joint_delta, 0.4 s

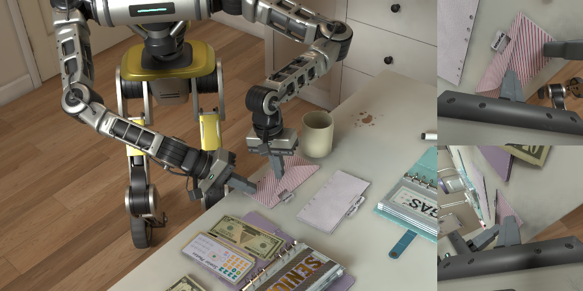R joints 60 -4 -75 55 96 -39 40, 497 219 16, 8 83 -55, -5 -54 -84, 0. L joints 70 54 -78 101 67 -91 21, 462 291 25, 9 17 -98, -42 -89 -19, 0. Torso joints 305. Camera 1513 172 976, -78 -2 -63, 3 100 -6

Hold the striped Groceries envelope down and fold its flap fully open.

R498496497490500495496501 L520473456524370442551500
